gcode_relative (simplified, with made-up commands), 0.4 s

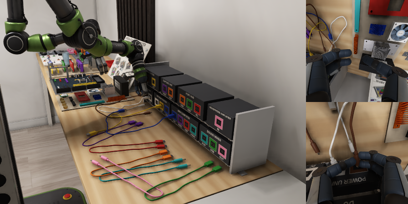R 560 9 833, 11 8 -99, 2 100 9, 4, tips 0 -10 127, 12 11 131, -12 11 131. L 408 160 924, 17 -25 -95, 5 97 -24, 23, tips 0 21 129, 12 -19 130, -12 -19 131. Base. Camera 51 -1211 1305, 39 85 -36, 91 -42 0

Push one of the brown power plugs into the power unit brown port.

T1 G91 G1 X2.2 Y0.0 Z-0.2 A0.0 B0.0 C0.0 S0.0
T2 G91 G1 X0.0 Y0.0 Z0.0 A0.0 B0.0 C0.0 S23.4
